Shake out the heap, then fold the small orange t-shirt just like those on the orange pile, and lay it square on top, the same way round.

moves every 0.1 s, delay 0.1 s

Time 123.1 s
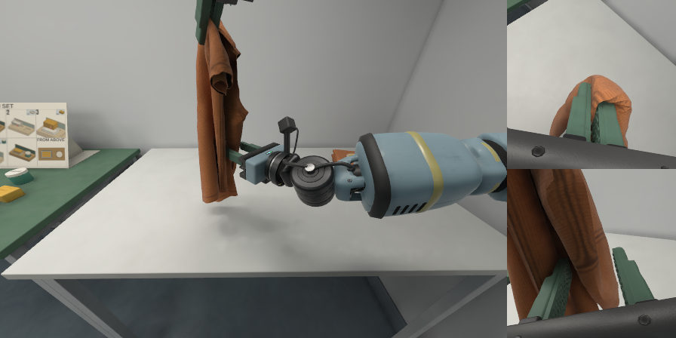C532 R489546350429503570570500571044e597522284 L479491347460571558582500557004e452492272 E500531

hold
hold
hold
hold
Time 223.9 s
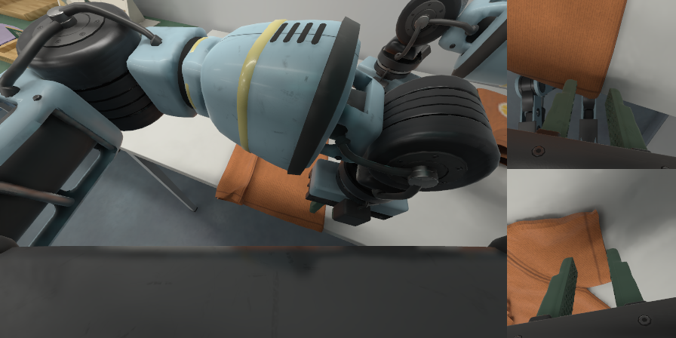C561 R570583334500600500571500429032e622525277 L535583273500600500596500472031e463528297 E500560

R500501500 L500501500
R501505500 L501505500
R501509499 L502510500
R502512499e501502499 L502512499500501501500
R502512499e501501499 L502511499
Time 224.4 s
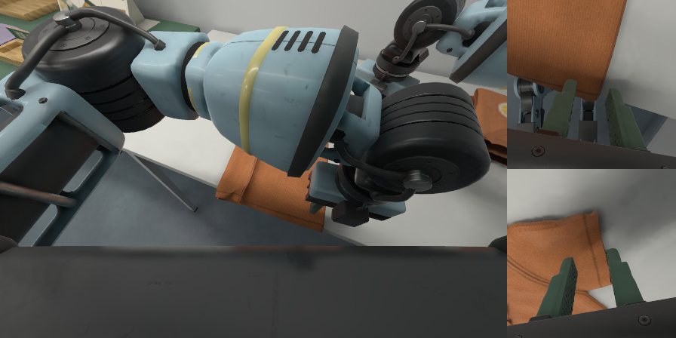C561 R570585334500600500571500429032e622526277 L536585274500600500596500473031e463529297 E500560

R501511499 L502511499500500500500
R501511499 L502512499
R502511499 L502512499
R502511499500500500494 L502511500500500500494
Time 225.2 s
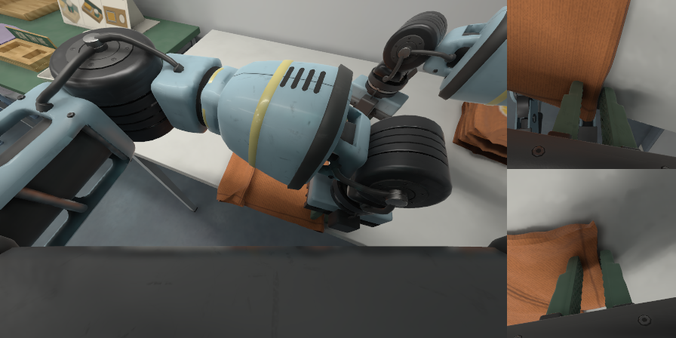C561 R571592333500600500571500429019e622528277 L537592273500600500596500472018e465533296 E500560

R497501503 L496502502
R498500503500500500497 L496503502500500500496
R498500503 L496502501
R498501503 L496502501500500500503
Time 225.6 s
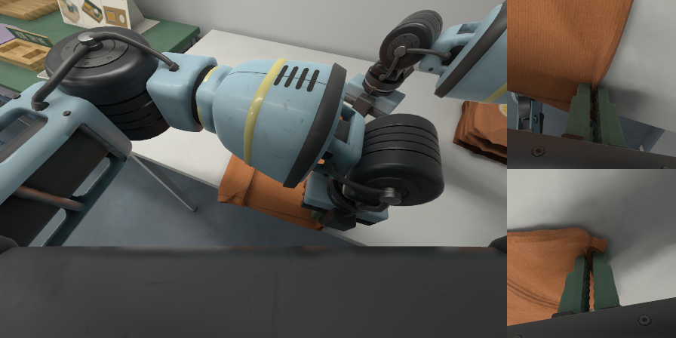C561 R570592334500600500571500429006e621528278 L535592273500600500596500472005e463533297 E500560

hold
hold
R500500500500500500495 L499503501500500500495
hold
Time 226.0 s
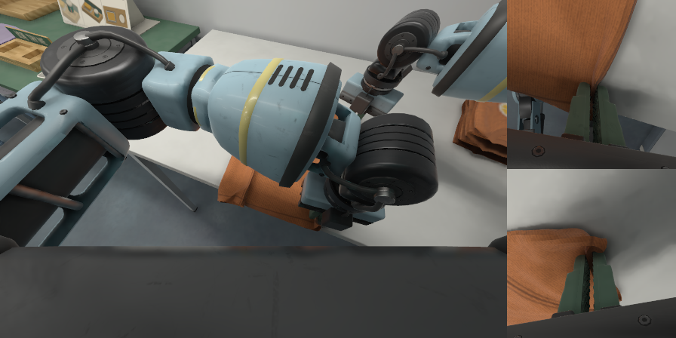C561 R569592335500600500571500429006e620528278 L535592274500600500596500472006e462533297 E500560

R499501501
hold
hold
hold
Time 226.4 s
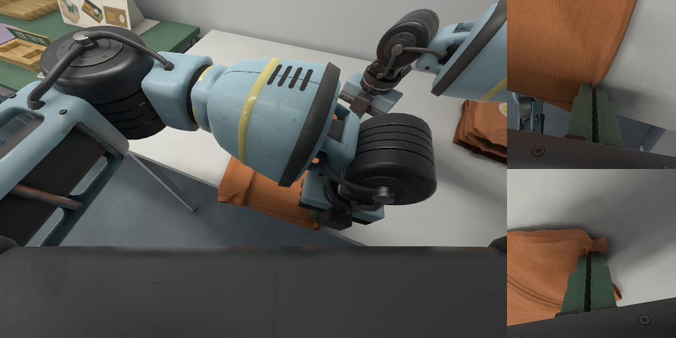C561 R569592335500600500571500429002e620528279 L534592274500600500596500472002e462533297 E500560

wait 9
R500495500500498499500 L498500501
R499490501501497499500 L498498501499500499500
R496487502502496500500 L498496501
R495488502501496500500 L498495500499500499500
R495489502501496499500 L497494500500500498500
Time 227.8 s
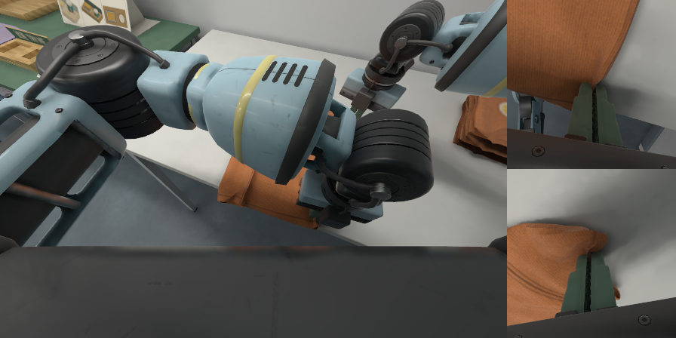C561 R568589336500600502573501432002e620527278 L534591274501600499596499472002e461533297 E500560

R494490502501496499500 L496495501
R492491502501495499500 L496496502499499499500
R491492503501496500500 L496496501499500499500
R491493503501496500500 L496497501499500498500
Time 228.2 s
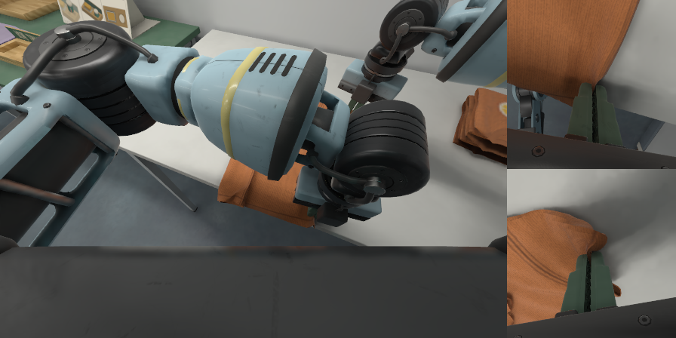C561 R565584336502600503578501437002e618525280 L532589274503600499596497472002e458532298 E500560

R491494503501495499500 L495497501
R490495503501493496500 L495498501499500497500
R488496503501491494500 L495498502499500495500
R486496504500489493500 L493498503498500495500
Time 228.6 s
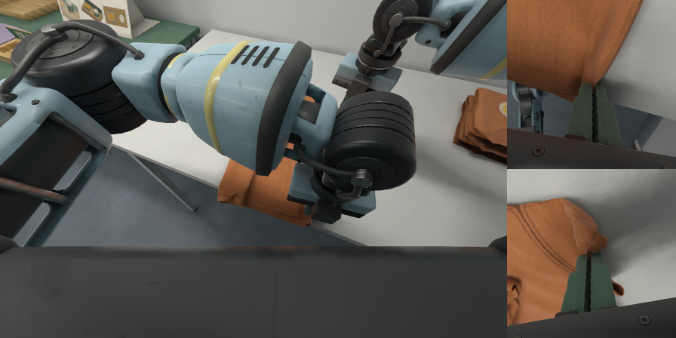C561 R561582338504600505582500443002e615523282 L530587275506600498596494472002e454532299 E500560

R484496505500489493500 L492498502498500495500
R481497505500489493500e477490512 L492498502499500494500
R480497505500489493500e475490512 L491498503499500494500
R479497506500489493500e474493512 L490498503498500495500
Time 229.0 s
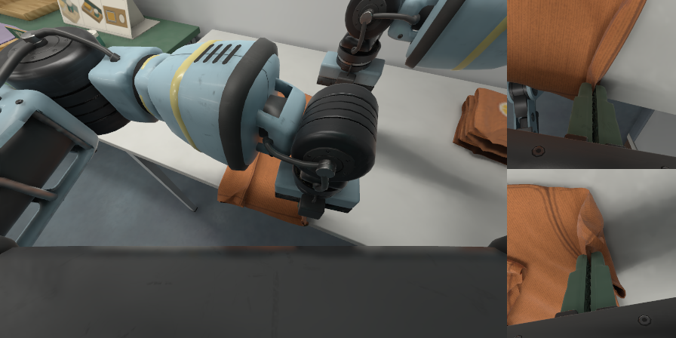C561 R554580340513599506590491457002e606521287 L527587276514599496595485472002e447534300 E500560

R480498506500489493500e475496511 L490499503498500495500
R480498506500489493500e475497510 L491499503498500495500
R481499505500490493500 L492500503498500495500
R482500504500490493500 L492500502498500494500
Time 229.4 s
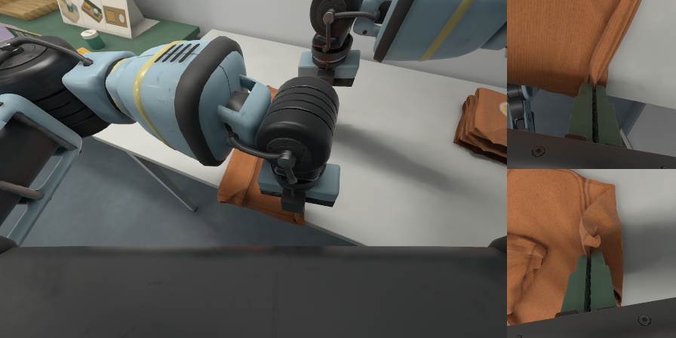C561 R546579342522597509594481473002e595518292 L523586277522597493594477473002e438536300 E500560

R483501505499491494500 L492500502499500494500
R484502505498492494500 L492501503499500494500
R484503504498492494500 L492502503498500494500
R484504504499492494500 L492502503498500495500
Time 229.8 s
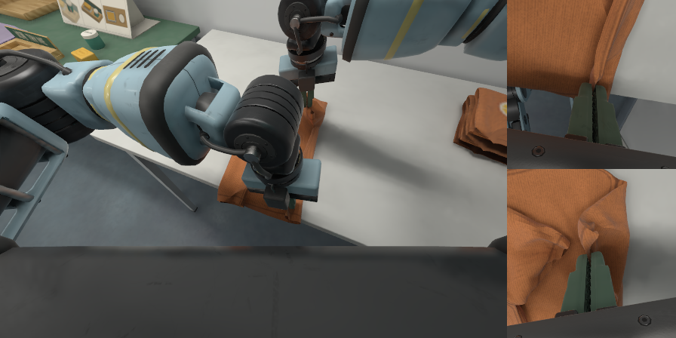C561 R538579345530595511595471486002e585518295 L519586278530595491591469473002e429540300 E500560

R485504504499492493500 L493502502498500495500
R486504504498491493500 L494502501498500494500
R487504504498492494500 L494501502499499494500
R489503503498494496500 L495501502499500496500
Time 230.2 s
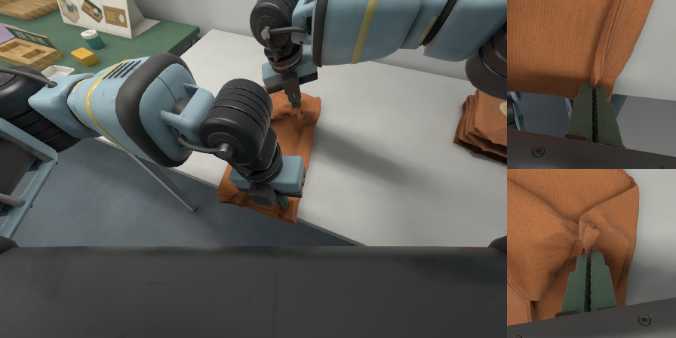C561 R531580346538592513592462499002e574519298 L516587279538592488588460475002e421544298 E500560

R490503503498496497500 L497501501499500497500
R490503503498497497500 L497502501499500497500
R490503502498497497500 L496502501499500497500
R491503502498497497500 L496501501499500497500
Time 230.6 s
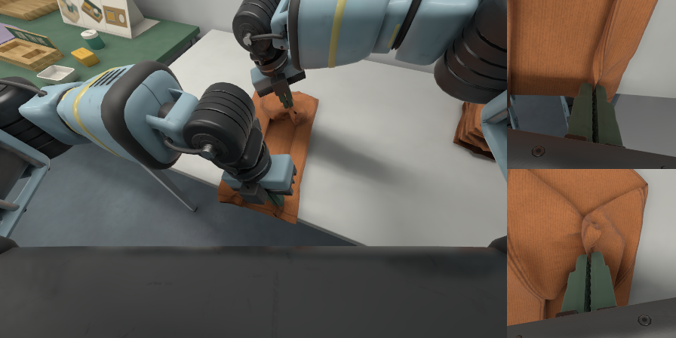C561 R527582348542590513590457506002e567520298 L514587279543590488586456475002e416547297 E500560

R492503502498497498500 L498501501499500497500
R494503502498497498500 L499501501499500497500e493501497
R495503502498497497500 L499501500499500497500
R497502501498498498500
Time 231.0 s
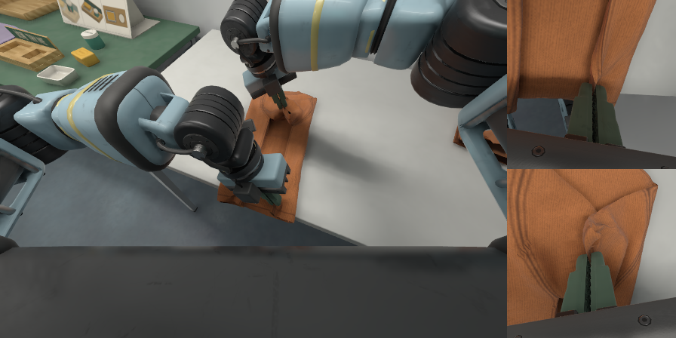C561 R523583349545589512588454512002e561522299 L513588280547587486584451476002e413549295 E500560

hold
hold
hold
hold
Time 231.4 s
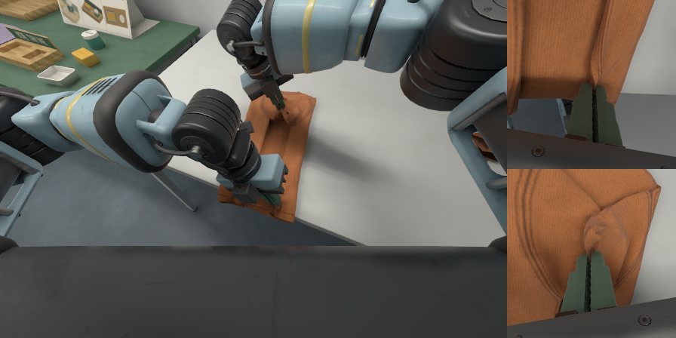C561 R522584349546588511587453514002e559523299 L513588280548587486583450476002e412549295 E500560

hold
R496499501501499501500 L498500501
R493499502501498501500 L496500502500500499500
R491499502501498501500 L495499502
R491499502501498501500 L495499501500500499500
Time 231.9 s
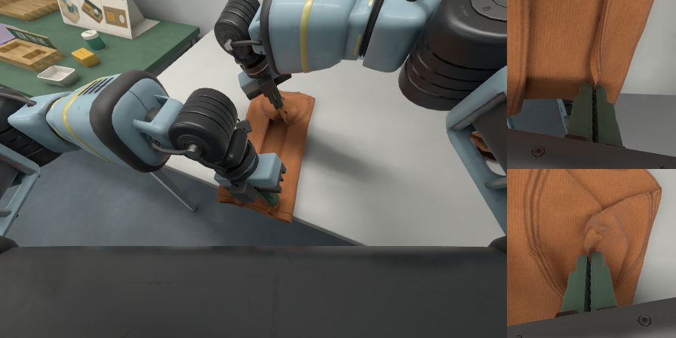C561 R521584350545589513587454515002e558523299 L512588280548586486583450476002e410549295 E500560

R491499502501498501500 L496499501500500499500
R491500502501498501500 L496500501499500498500
R491500502501498502500 L495500501
R491499502501498502500 L495500501
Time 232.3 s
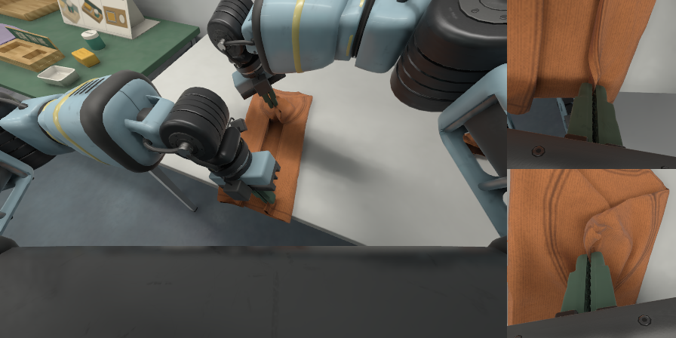C561 R517584350543589515588455517002e556523298 L510588281550585485582448477002e408550293 E500560

R491499502501498502500 L496499502500500499500
R492499502500498501500 L496499502
R495500501
hold
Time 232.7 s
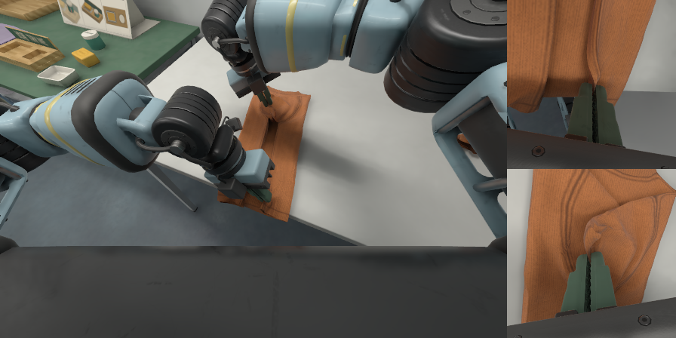C561 R513583351540590517588457519002e554523298 L508588281551585485582447477002e405550292 E500560

hold
hold
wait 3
R499500500501500501510 L499500500501500501510
R498501501501500501516 L499500500501500502514
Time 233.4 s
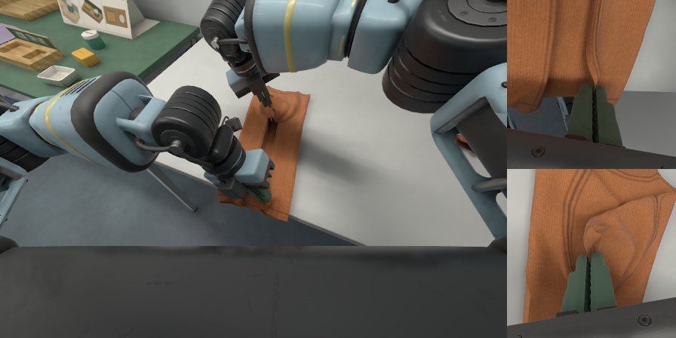C561 R513583351540590517588457519002e553523298 L508588281551585485582447477002e405550292 E500560

R497501501500499501500 L499499500501500503500
R496502501500499502510 L499499500501500503508
R496501501 L498498500501500503500
R497500501501500502500 L498497500501500503500
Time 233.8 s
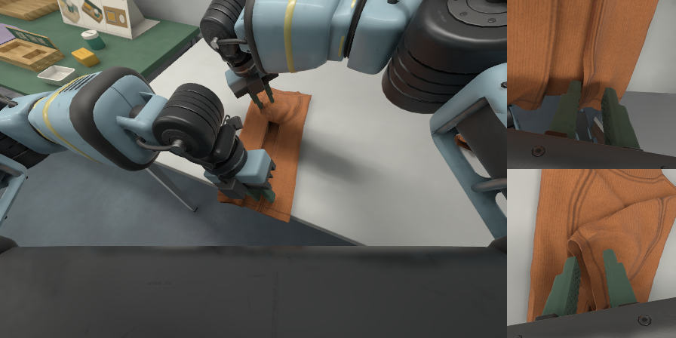C561 R512584352538591518589459519028e553523298 L508587281547587487584451476024e406548293 E500560

R496495501502501504500 L497493501501500503500
R496489502503502506500 L496489501501500504500
R495485503503502507500 L495485502501500505500
R496484502503501507503 L494483503501501504503
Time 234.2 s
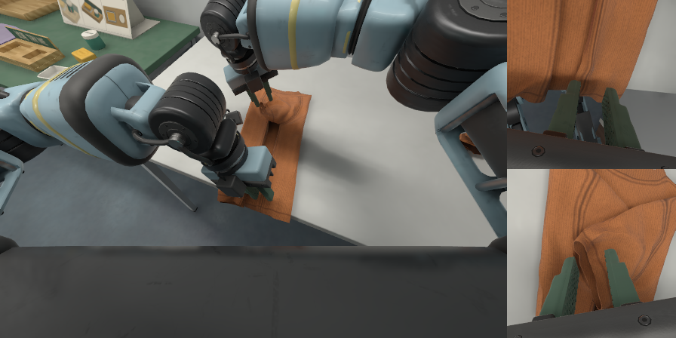C561 R510582352534592520591463516028e555522298 L506584282543590488586455475024e408545294 E500560

R498485501501496506500 L493484504503506503500
R501487500498490504500 L493486505505510502500
R503488498497488502500 L493487507505512502500
R506489497497487502500 L492488511506512502500
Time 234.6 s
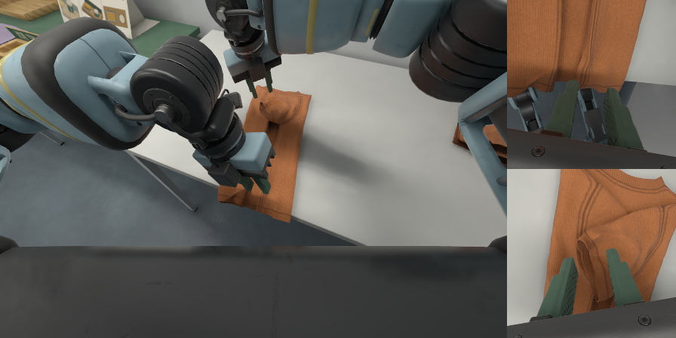C561 R509575353524594522593471522031e560519298 L504578283538592489586461466027e408539295 E500560

R508489496497487503500 L491488514506512502500
R511489496497487503500 L491488516506512502503
R513490494497488503500 L491488518506512502500
R515490493497488502503 L490489521506512502504
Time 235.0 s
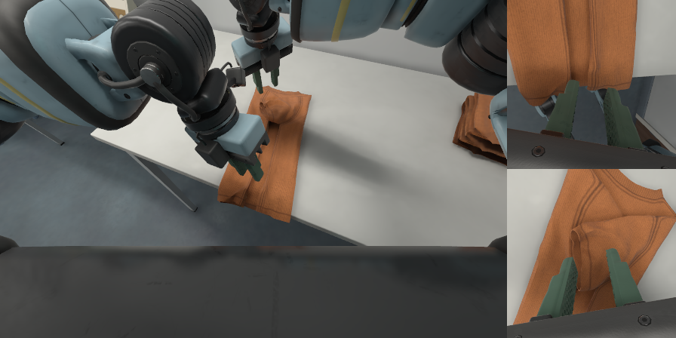C561 R512570351516596522588476541031e569516298 L500572289533594491579467448027e407536294 E500560

R518490492497487502500 L489489524505512502500e496490498
R520491491497487503500 L489489526505512502506
R523492490497488503500 L489490528506512502500
R525492490497488502500 L488490530506512501500
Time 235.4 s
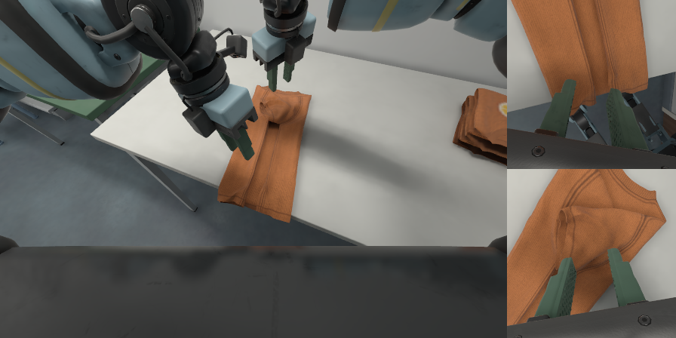C561 R520566348508598520579481558034e581515296 L495567299529596494569475432033e406532294 E500560

R527492489496487502500 L487491533506512501500
R528492487496487502500 L487492535506512502500
R532493486497488503500e535498485 L487492537506512502500
R534494485497488503500e536501483 L486492539507512502503
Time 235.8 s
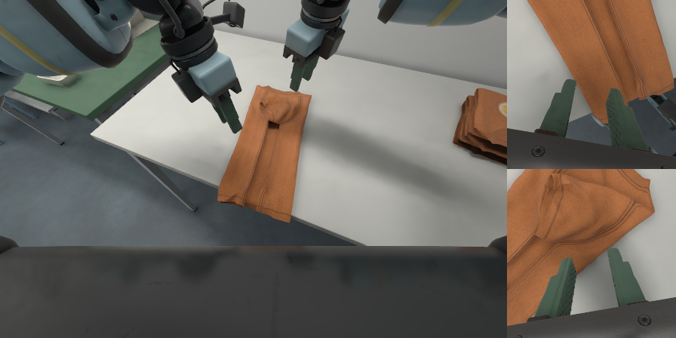C561 R532562342501599516567487573034e595515291 L490563314526597497556483419033e406531293 E500560

R536495484497488502500e536503481 L485493541507512502500
R535496484497488502500 L486494540506511502500
R522497490498493502500 L491496524503507501500
L497499508
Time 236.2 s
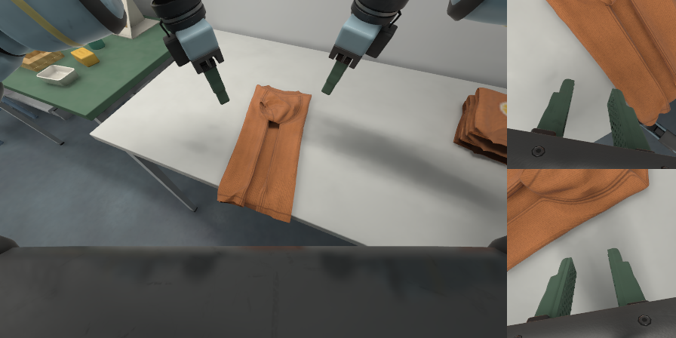C561 R547560336494599512553492584034e611516283 L483560331523597502541492409036e408529294 E500560

L499500501501500500500
hold
hold
hold
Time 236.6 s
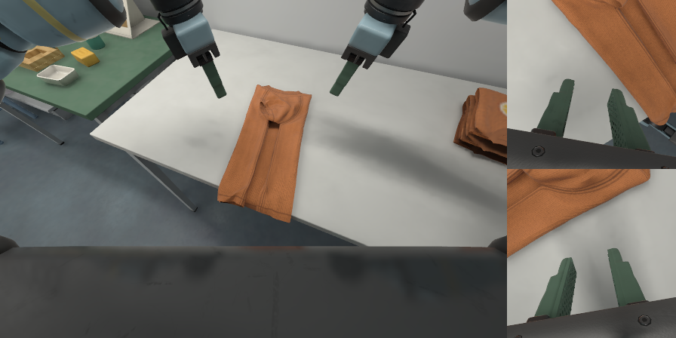C561 R548559335493599511552494585034e613516282 L483560333523597502539493408036e408529294 E500560

B502502496
B508508485
B516516471
B524523458
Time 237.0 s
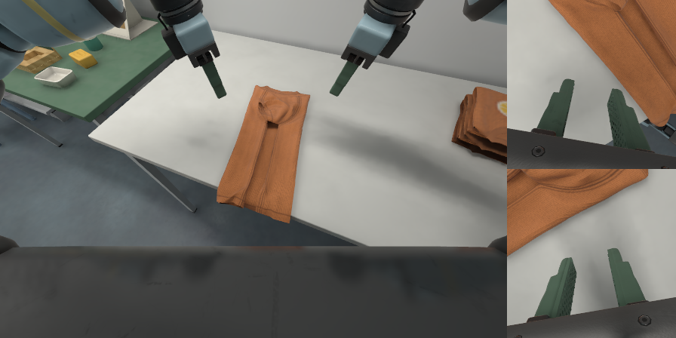C561 R548559335493599511552494585034e612516283 L483559333523597503539494408036e408529295 E500560

B529527449
B531528446
B529527449
B524523458
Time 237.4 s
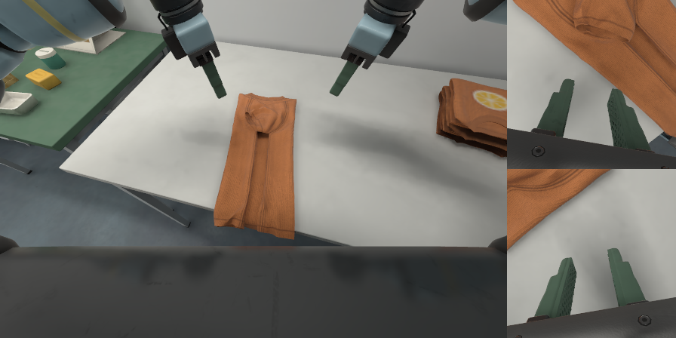C561 R548559335494599511552494585034e613516282 L483559333523597503539493408036e408529294 E500560

B517516470
B508508484
hold
hold
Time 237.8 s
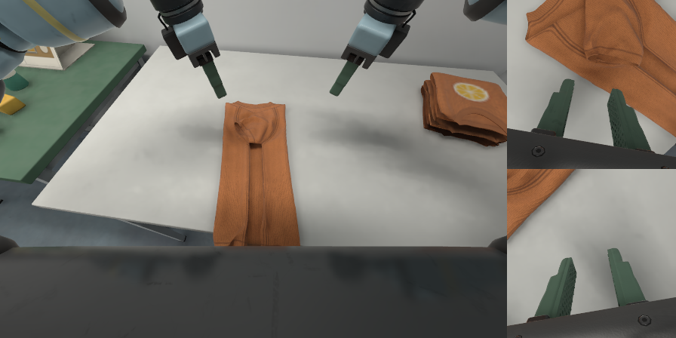C561 R549560335494599511552494585034e613516282 L483560333523597502539493408036e409529294 E500560

hold
hold
hold
hold
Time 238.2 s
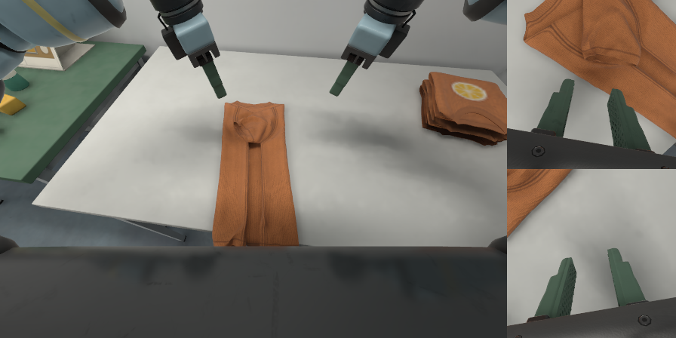C561 R548560335493599511552494585034e612516282 L483560333523597503539493408036e408529294 E500560

R495503504499497501500 L500503504499502500500
R489508509498494502503 L501508509499504499500
R482513514496491503500 L501513515498507499500
R478515518495489504500 L501515519497509499500
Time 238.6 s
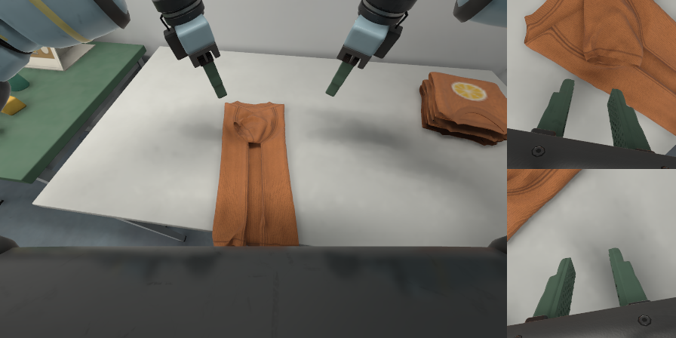C561 R546561337492599509548496587037e610517284 L483561335523597501536492407036e409530295 E500560

R476516519495488505500 L502517520496509499500
R475516519495487505500 L502517520497509499503
R475516519495487505500 L502516520497510499500
R476517518495488505503 L501516521497510498500
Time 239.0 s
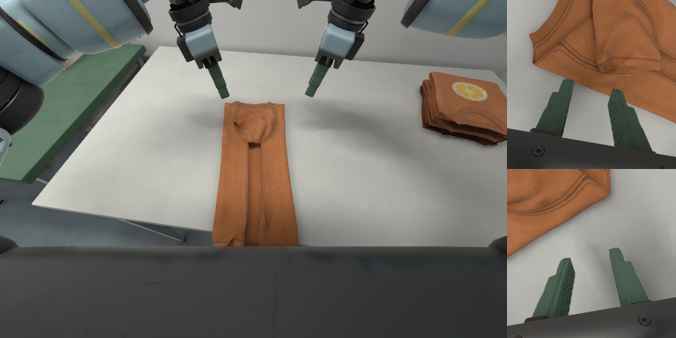C561 R536568344484599499532506595037e599523291 L483568343524597493523487404039e416533297 E500560

R477517519495488505500 L501516521497509498500
R477516519495488505500 L501516520498509499500
R479514517496489504500 L501514517498508499500
R482512514496491503500 L501512515498507499500
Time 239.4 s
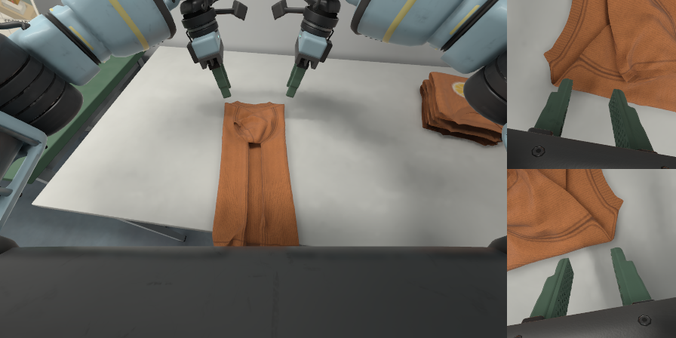C561 R526575353478597487513516598040e583529298 L484575352525596484508482402039e427535300 E500560

R487509510497493503500 L501509511499505500500
R491506507499495502500 L501506507499504500500
R496503504 L500503504
hold
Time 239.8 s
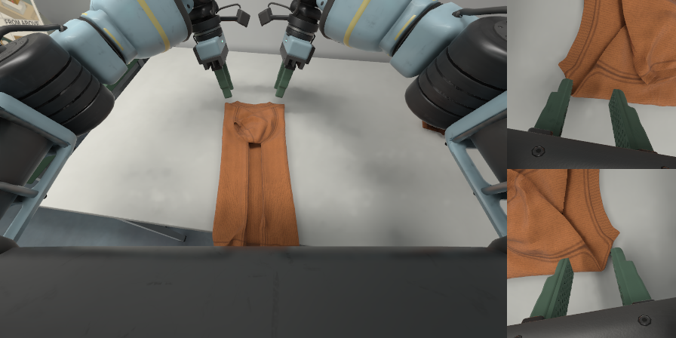C561 R520579357476595480501521598040e568532300 L484579357524595479500479402039e438536300 E500560

R500500500500500500500
hold
hold
R504505501503500499503 L498505500503500501504
R507510500505500498507 L496510499505500502508
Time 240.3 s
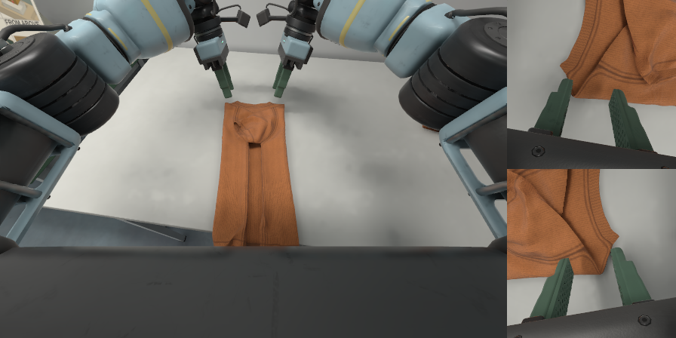C561 R519579358476595480500521598040e567532300 L484579358524595479499479402039e438536300 E500560

R507512499506500498500 L496512499506500502500
R505511500505500498500 L497511499506500502500
R503511500503500498500 L498511499504500501500
R500510500502500499500 L499511500
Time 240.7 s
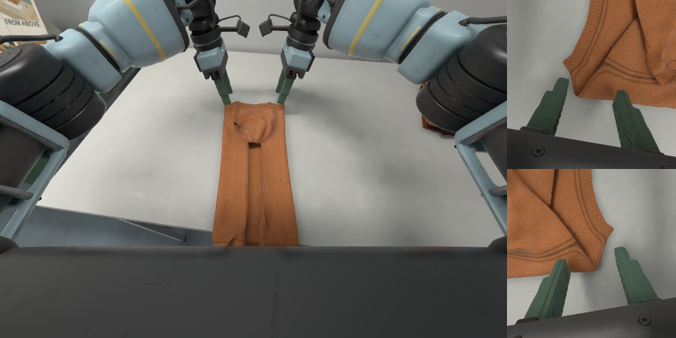C561 R522584358479597487501513599047e575533300 L483584357521597488500487401047e430538300 E500560

R500510500 L500510501
R500510500 L500509500501500500500
R500510500501500500500 L500509500
R499508500501500500492 L500509500501500500492
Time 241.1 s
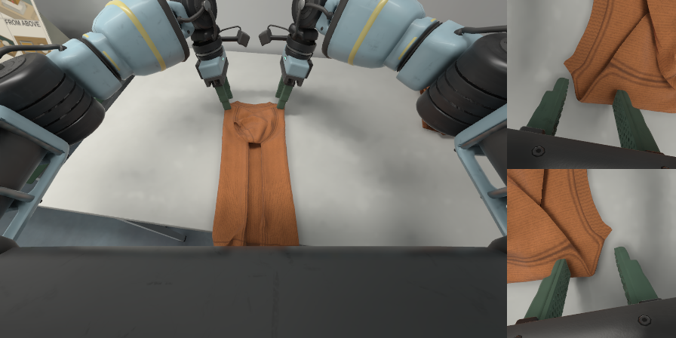C561 R522588358479597489501511599047e576535299 L483588357521597489500489401047e429541300 E500560

R500505499 L500506499
R500502498500500500485 L500502497500500500492
R501500497 L500500497
R501500496500500500492 L500500497500500500490
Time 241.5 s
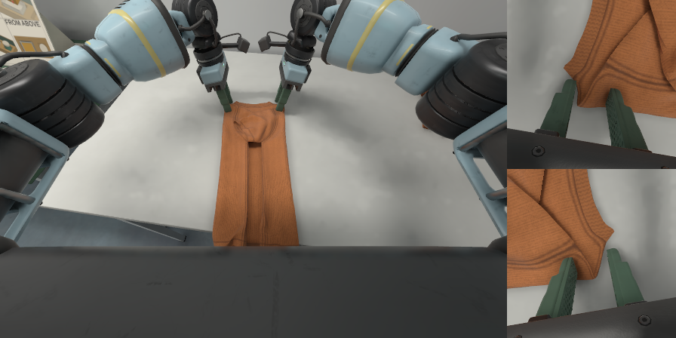C561 R522591357479597490501510599032e577537299 L483591357521597490500490401031e428542300 E500560

R500500496 L500500497500500500490
R500500497500500500490 L500500497500500500493
R500500497500500500490 L500500496
R500500497500500500495 L500500496500500500494
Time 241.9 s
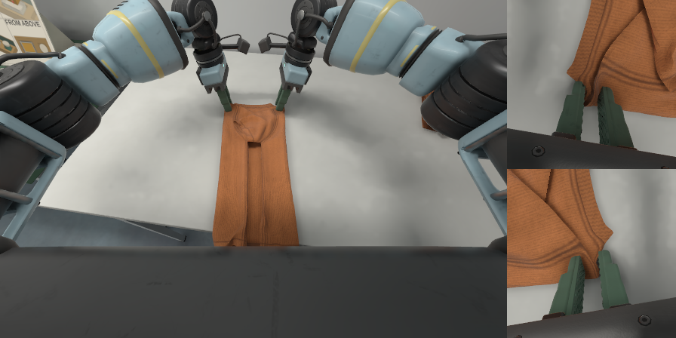C561 R522591355479597490501510599014e579537299 L483591355521597490500490401015e426543299 E500560

R500500497 L500500497
R500500497500500500495 L500501497500500500495
R500501497 L500501497
R500501497 L500501497
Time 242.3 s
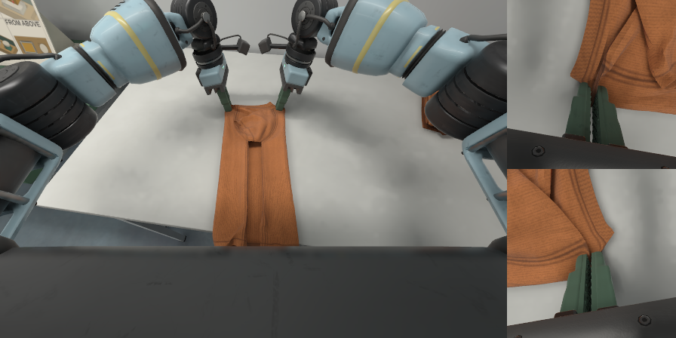C561 R522591354479597490501510599003e580536299 L483591354521597490500490400004e425543299 E500560

hold
R500501499
hold
hold
R500496499502500501500 L500495499501500500500
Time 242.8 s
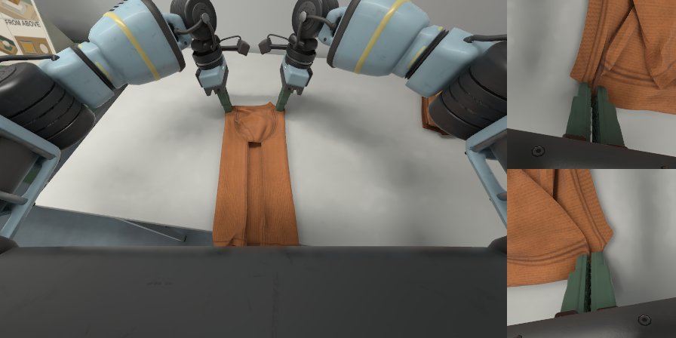C561 R522590353479597490501510599003e581536299 L483590353521597490500490400004e424543299 E500560

R500490498504500501500 L499490498503500500500
R500486497504500501500 L499486497505500499500
R499486496504500501500e509489498 L500486496505500499500
R500487495504500501500 L499487495504500499500
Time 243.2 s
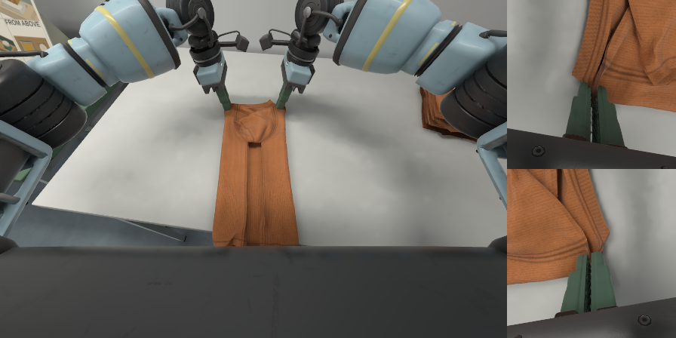C561 R522587352478597495501506600003e585535298 L482587352522597494500494400004e421542298 E500560

R500487494505500501500 L500488495504500499500
R500488494507500501500 L500488495506500499500
R500488494509500501500 L500488495509500499500
R500489493509500501500 L500488494510500499500
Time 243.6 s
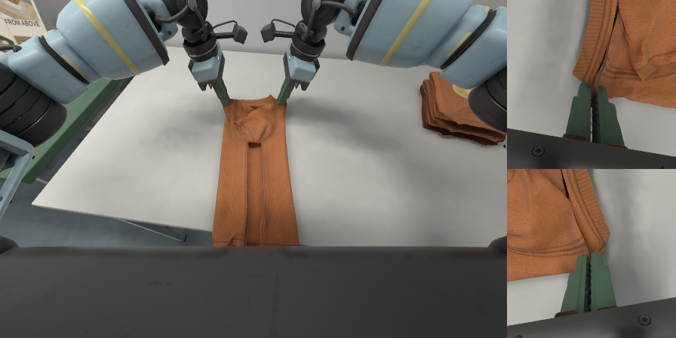C561 R522581350477597503500497600003e590531296 L482581350523597502499502400004e415540297 E500560

R500489492510500502500 L500489493510500499500
R500489492510499502500 L500490492510500498500
R500489491510499501500 L500490490510501498500
R500490489510500501500 L499490489510501499500
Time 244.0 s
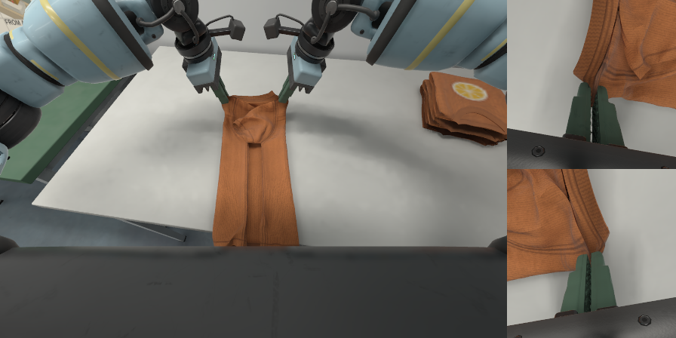C561 R522577347475595517500482598003e598528293 L482577347525595517500517402004e408538294 E500560

R500491488510500501500 L499490489510500499500
R500491488510500502500 L500491488510500499500
R501492488509500501500 L500492488509500499500
R501495492505500501500 L500495493506500499500
